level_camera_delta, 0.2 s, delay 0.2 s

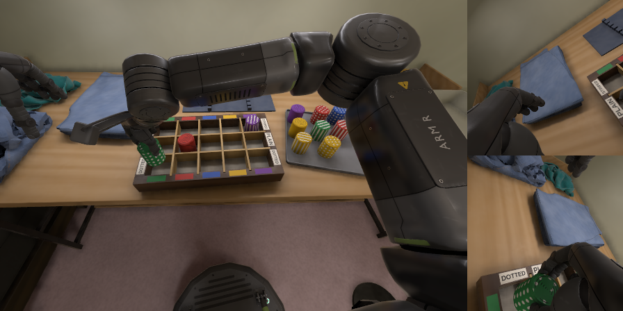R -202 341 285, 0 100 0, -78 0 63, 33, tips 15 22 124, 24 71 126, 6 69 125, -10 40 64, -21 39 58. L -360 230 277, 0 100 0, 19 0 -98, 96, tips 15 12 123, 21 -106 124, 4 -106 125, -13 -107 122, -28 -104 102. Base. Head -11 43. Camera 466, 3 79 61, 100 -3 0

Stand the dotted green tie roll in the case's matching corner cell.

R502500500500500500497t500502499i500499500m500498500r500500500l500500500 B500500500
